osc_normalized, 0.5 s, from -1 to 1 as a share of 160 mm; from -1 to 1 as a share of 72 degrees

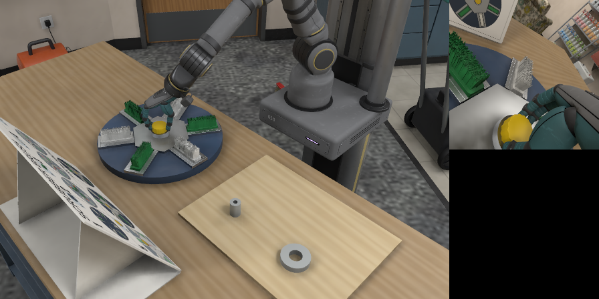R 527 -130 53, -1 2 -100, 62 -79 -2, 32, tips 13 18 104, 17 62 105, 3 62 104. Base. Camera 1036 654 726, -53 -56 -63, -73 69 0

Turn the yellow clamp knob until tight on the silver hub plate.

[0.002, 0.002, -0.005, -0.006, 0.002, -0.554, 0.58, -0.002, -0.013, 0.012, 0.000, 0.000, 0.000, 0.000, 0.000, 0.000, 0.000, 0.000, 0.000]
